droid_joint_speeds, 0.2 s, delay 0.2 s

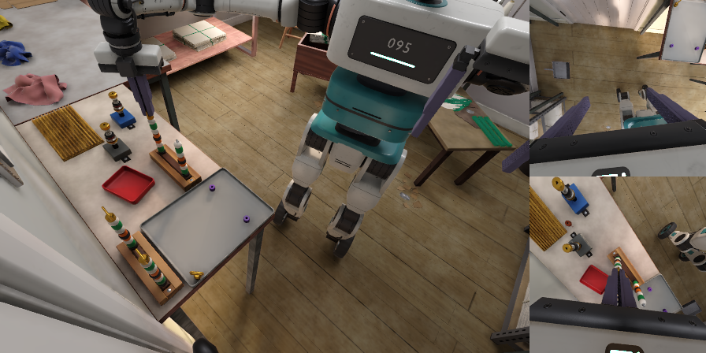R joints 78 74 -63 84 -95 104 156, 444 -511 198, 0 0 -100, -53 85 0, 3. L joints 131 37 -94 99 126 -105 66, 380 159 393, 0 0 -100, 0 -100 0, 128. Torso joints 393. Base. Camera 802 9 667, -56 -25 -79, -49 87 8

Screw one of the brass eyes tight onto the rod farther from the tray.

[0.00, 0.00, 0.00, 0.00, 0.00, -0.01, 0.01, 0.72, 0.00, 0.00, 0.00, 0.00, 0.00, 0.00, 0.00, 0.00, 0.000, 0.000, 0.000, 0.00]
